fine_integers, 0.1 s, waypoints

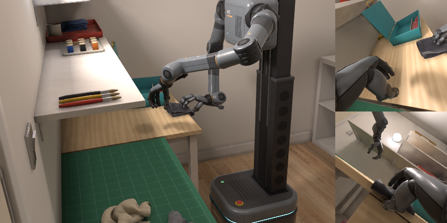R 367 -106 787, 84 12 -54, 53 8 84, 43, tips 17 17 124, 26 77 125, 6 78 125, -15 76 121. L 562 103 920, -1 -1 -100, -48 88 0, 35, tips 17 -21 124, 26 -72 125, 6 -72 125, -15 -73 121. Base. Camera 970 1757 1581, -24 -90 -38, -96 28 -6
36678,-10599,78716,15019,17515,9586,4329,1690,1736,12374,2625,7665,12467,560,7765,12484,-1520,7627,12142,56185,10253,91975,7712,-30323,40,3482,1689,-2100,12356,2582,-7225,12490,560,-7238,12464,-1487,-7251,12088,0,0,0

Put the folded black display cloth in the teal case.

36557,-10565,78678,15015,17514,9584,3292,1690,2636,12174,2625,7165,12367,560,7465,12384,-1520,7127,12142,56153,10200,91949,7678,-30318,27,3471,1647,-2061,12356,2574,-7233,12488,560,-7204,12459,-1479,-7259,12084,-12,0,0
